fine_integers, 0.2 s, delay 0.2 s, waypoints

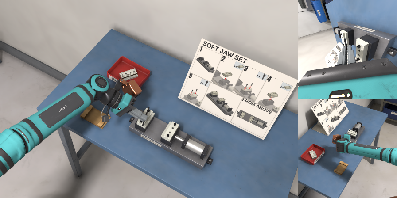R 694 -190 129, 23 -84 -49, -13 48 -87, 4. Camera 124 -525 1240, 49 27 -83, 55 -83 5
69374,-19039,12885,-3498,25814,-15005,423

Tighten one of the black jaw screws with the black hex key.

69357,-17206,12838,25,27228,-15693,13
